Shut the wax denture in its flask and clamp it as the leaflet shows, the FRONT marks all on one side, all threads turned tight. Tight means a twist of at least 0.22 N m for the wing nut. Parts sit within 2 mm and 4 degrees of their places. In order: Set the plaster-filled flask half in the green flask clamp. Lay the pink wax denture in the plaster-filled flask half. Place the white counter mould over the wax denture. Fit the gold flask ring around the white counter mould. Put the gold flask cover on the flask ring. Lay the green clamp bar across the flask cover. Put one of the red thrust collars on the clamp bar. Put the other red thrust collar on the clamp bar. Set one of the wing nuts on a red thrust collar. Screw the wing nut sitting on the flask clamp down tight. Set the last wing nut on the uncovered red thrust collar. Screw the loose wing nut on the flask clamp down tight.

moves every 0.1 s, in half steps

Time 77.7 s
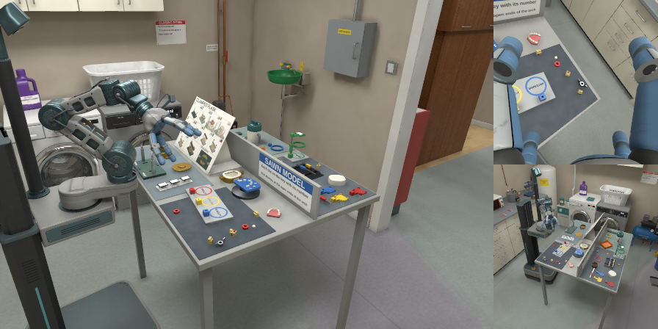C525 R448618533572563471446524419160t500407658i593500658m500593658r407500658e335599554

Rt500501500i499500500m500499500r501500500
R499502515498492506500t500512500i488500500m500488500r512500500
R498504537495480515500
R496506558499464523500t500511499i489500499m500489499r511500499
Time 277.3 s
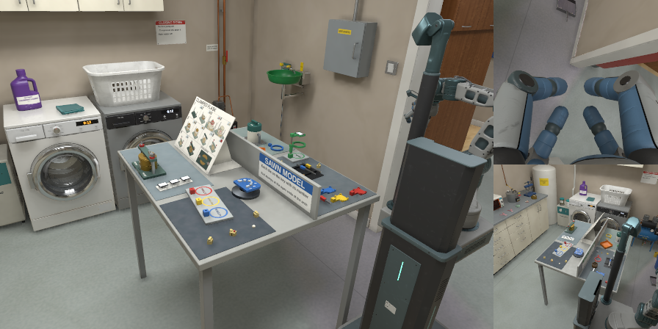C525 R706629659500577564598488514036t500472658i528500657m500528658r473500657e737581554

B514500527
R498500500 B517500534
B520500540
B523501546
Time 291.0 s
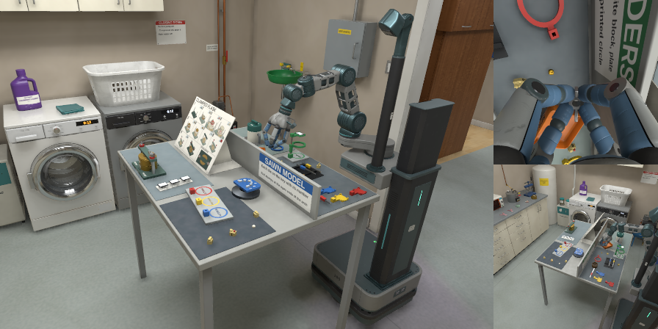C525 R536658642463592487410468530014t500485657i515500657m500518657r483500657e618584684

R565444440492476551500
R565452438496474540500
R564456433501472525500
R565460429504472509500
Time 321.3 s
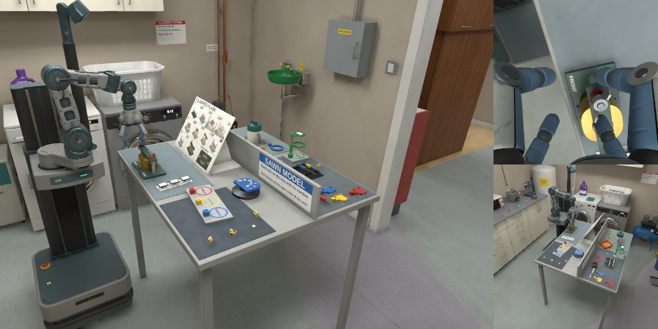C525 R367662650500600501591500458077t500454657i546500657m500549658r454500658e310579608

R451500517500492502500
R467500537500490502500m500497499
R487500548500490500500
R511502548500492500500m500494499
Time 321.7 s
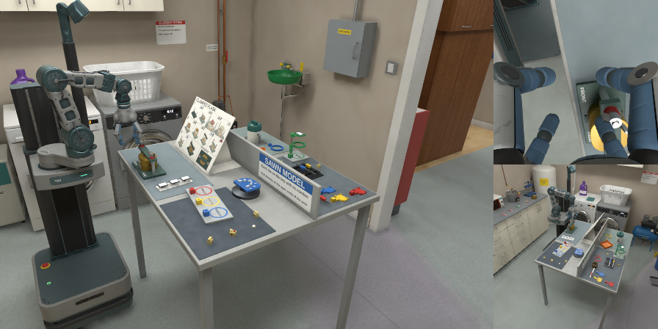C525 R360662655500600500593500463079t500454657i546500657m500551658r454500658e309580607

R530500538500492500500m500494499
R547500519500490500500m500495499
R552500498500490500500
R544502471502490500500m500501501
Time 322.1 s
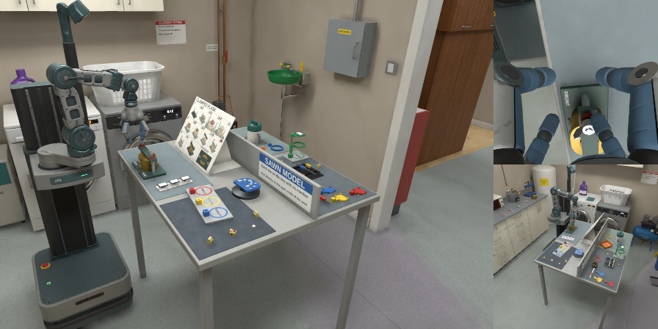C525 R368662660500600500595500470069t500454657i546500657m500542656r454500658e315578614

R529502455502492500500m500504501
R507500446500492500500m500505502
R486500447500492500500m500506501
R465500459500492500500m500505501
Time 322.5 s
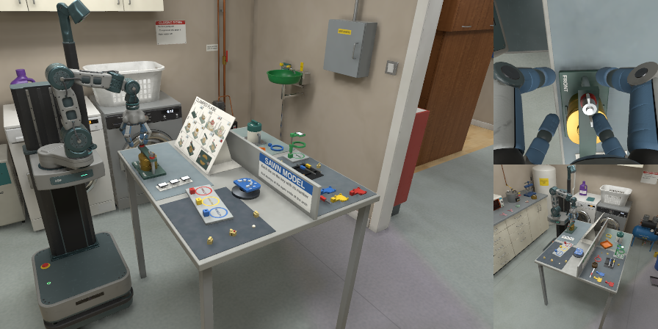C525 R370662650499600500597501476073t500454657i546500657m500546658r454500658e313579610

R453500474500492500500
R451500501498492500500
R454500520500492500500m500498500
R470500538500490500500m500496500
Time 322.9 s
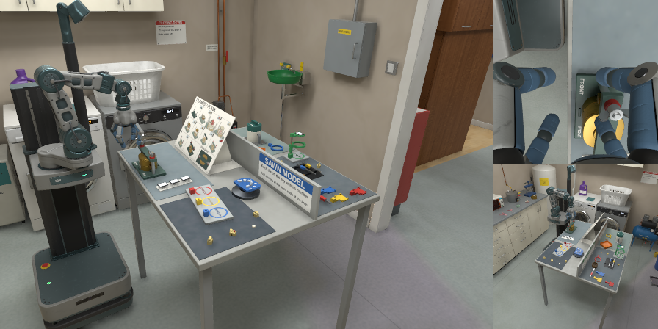C525 R362662648500600500598500481079t500454657i546500657m500551658r454500658e306580604

R491500547500490502500m500495499
R516500547500490502500m500494499
R534500537500492500500m500494499
R548502515500492500500
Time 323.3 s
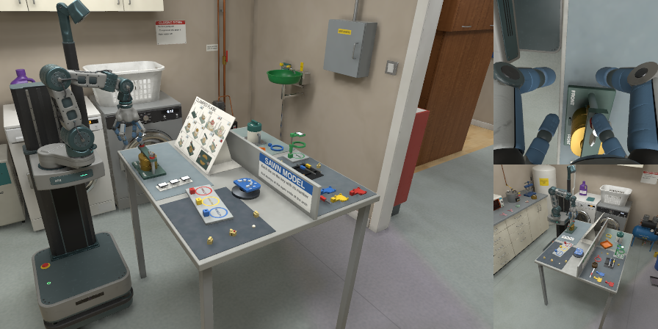C525 R362662657500600500599500488071t500454657i546500657m500544657r454500658e312579610

R551502492502490500500
R542502469502490500500m500503501
R527500453500492498500m500505501
R505500446500492498500m500506501
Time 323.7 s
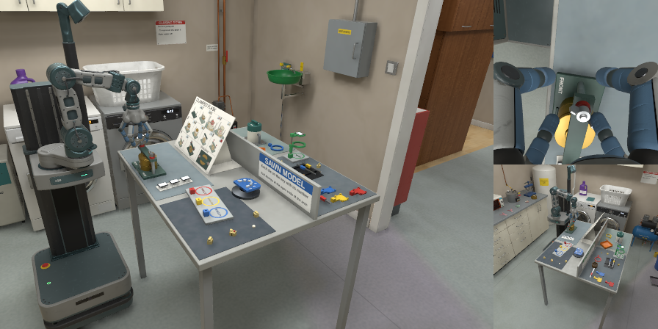C525 R371662653500600500600500495070t500454657i546500657m500542657r454500658e315578612

R484500447500492500500m500506500
R462500460500492500500m500504500
R451500480498492500500
R450500505498492500500
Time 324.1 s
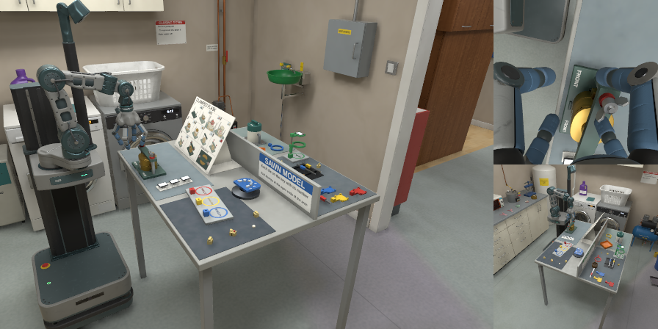C525 R366663645500600501600500501078t500454657i546500657m500550658r454500658e307579605

R458500523500492502500m500497500
R474500539500490502500m500495500
R495500548500490502500m500493499
R520500546500490500500m500493499
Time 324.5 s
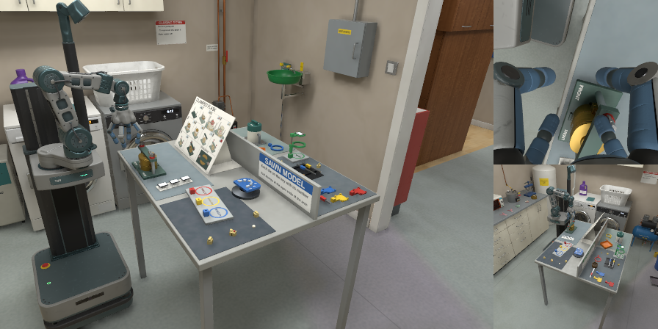C525 R359663650500600500600500507078t500454657i546500657m500550658r454500658e307580604

R539502534502490500500
R549502509502490500500
R550502489500492500500
R538500468500492500500m500504501
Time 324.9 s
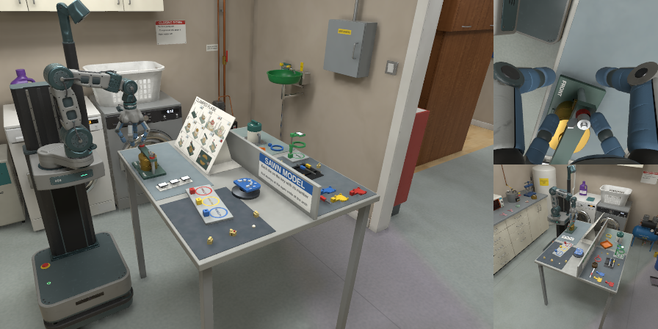C525 R367663655499600500599501514069t500454657i546500657m500541656r454500658e314578611

R527500457500492500500m500505501
R531502474m500506501
R539504501m500505501
R529504515
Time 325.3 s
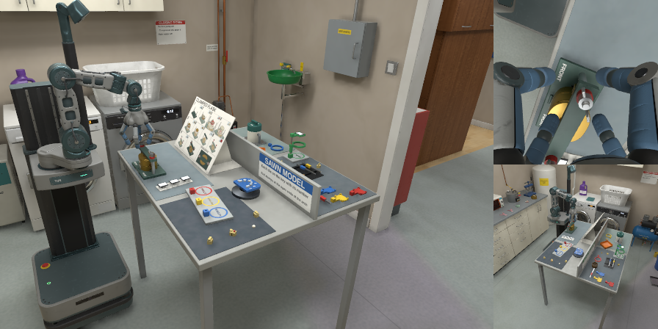C525 R375663650499600500598501518074t500454657i546500657m500547657r454500658e317578612

Rm500501500
Rm500499500
hold
hold
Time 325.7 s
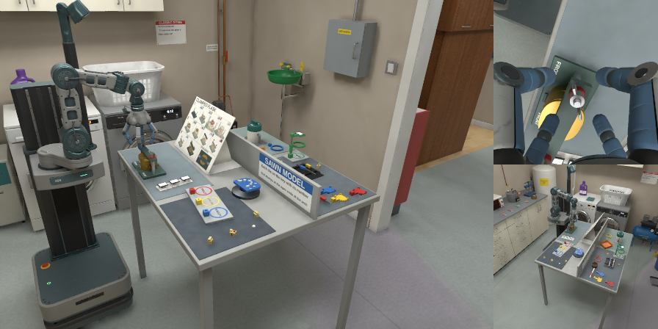C525 R376663651499600500598501518074t500454657i546500657m500547658r454500658e318578613

R500498500500490500500
R500498500500480498500
R500500500500476498500
R500500500500480500500t500505500i495500500m500495500r505500500
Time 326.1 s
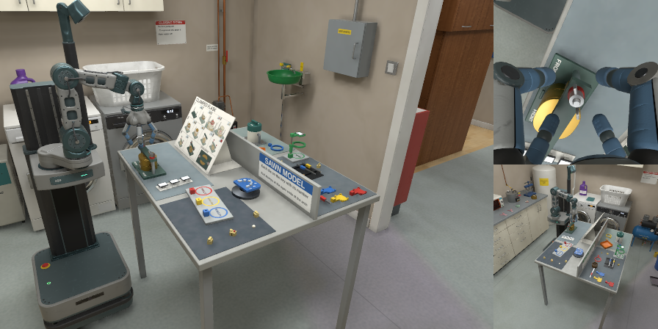C525 R376663651500600500596500529074t500454657i546500657m500547658r454500658e318578613

R500500500500488500500
Rt500505500m500495500r505500500
Rt500505500i495500500m500495500r505500500
Rt500505500i496500500m500495500r505500500
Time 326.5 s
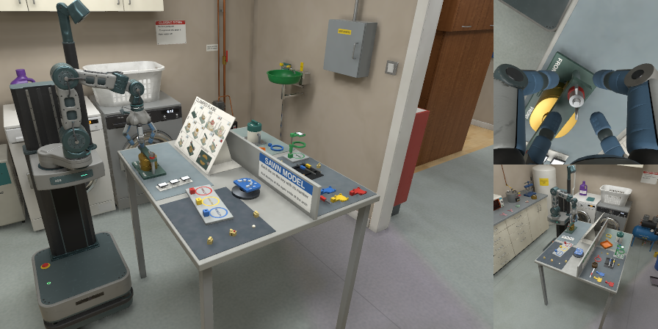C525 R376663651500600500594500534062t500460657i541500657m500541658r459500658e318578613

Rt500505500i496500500m500495500r505500500
Rt500505500i496500500m500495500r505500500
Rt500505500i496500500m500495500r505500500
Rt500505500i496500500m500495500r505500500
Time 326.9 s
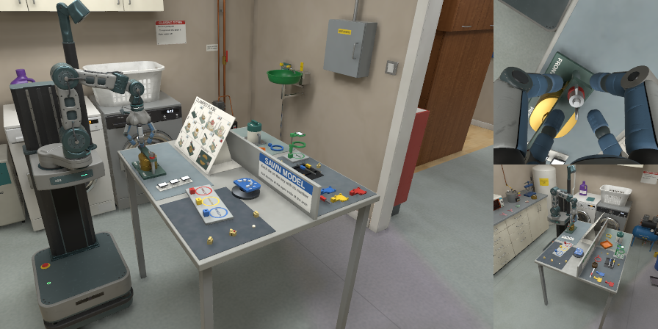C525 R376663651500600500594500534050t500466657i536500657m500535658r465500658e318578613

Rt500505500i496500500m500495500r505500500
Rt500505500i496500500m500495500r505500500
Rt500505500i496500500m500495500r505500500
Rt500505500i496500500m500495500r505500500
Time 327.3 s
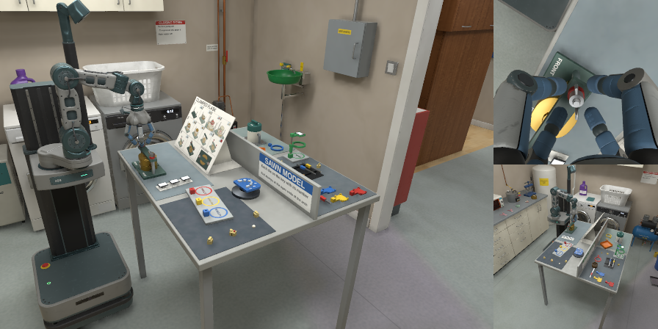C525 R376663651500600500594500534038t500472657i532500657m500529658r471500658e318578613

Rt500505500i496500500m500495500r505500500
Rt500505500i496500500m500495500r505500500
Rt500505500i496500500m500495500r505500500
Rt500505500i496500500m500495500r505500500
